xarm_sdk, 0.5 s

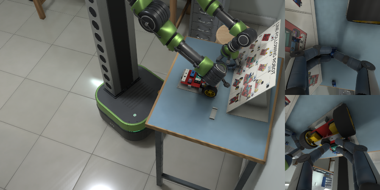R 590 7 881, -40 19 -89, -11 -98 -16, 13, tips 0 -15 145, 12 14 147, -12 15 146. L 587 185 812, 8 4 -100, -92 -39 -9, 3, tips 0 10 129, 12 -10 130, -12 -10 130. Base. Camera 1085 -880 2059, -45 40 -80, 71 70 -5
right.set_servo_cartesian([590.4, 6.8, 881.4, -169.6, 24.6, -1.8])
right.set_gripper_position(84)
right.move_thumb(0.0, -15.2, 145.4)
right.move_index(11.5, 14.4, 146.8)
right.move_middle(-11.5, 14.6, 146.4)
left.set_servo_cartesian([587.3, 184.8, 811.7, -175.0, 0.1, -66.7])
left.set_gripper_position(23)
left.move_thumb(0.0, 10.4, 128.7)
left.move_index(11.5, -10.0, 129.7)
left.move_middle(-11.5, -10.1, 129.7)
base.move(0.0, 0.0, 0.0)

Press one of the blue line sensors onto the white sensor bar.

right.set_servo_cartesian([589.3, 6.7, 876.7, -170.1, 24.4, -2.1])
right.set_gripper_position(99)
right.move_thumb(0.0, -17.6, 146.7)
right.move_index(11.5, 14.3, 146.8)
right.move_middle(-11.5, 14.2, 145.8)
left.set_servo_cartesian([577.1, 172.3, 846.9, -162.9, -4.9, -59.5])
left.set_gripper_position(2)
left.move_thumb(0.0, 8.5, 128.0)
left.move_index(11.5, -8.6, 129.1)
left.move_middle(-11.5, -8.5, 129.0)
base.move(-0.2, 0.1, 0.0)
